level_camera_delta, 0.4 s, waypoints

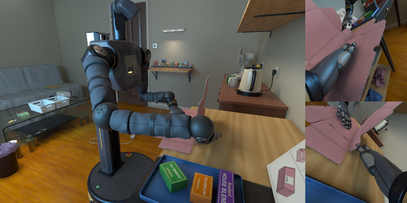R 202 387 531, 18 98 11, 41 -18 89, 30, tips 55 104 74, 26 143 96, 4 154 102, -17 145 97, -40 123 85. L 140 446 866, 4 94 -33, -32 32 89, 30, tips 55 -104 74, 27 -144 96, 5 -153 102, -17 -145 97, -40 -123 85. Base. Camera 1154, 0 31 95, 100 1 0

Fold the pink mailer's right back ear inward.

R453516493486492493500t500500500i500500500m500500500r499500501l500500500 L499511502505501503485t500501500i499501500m500510510r500506506l501500500 B500500500
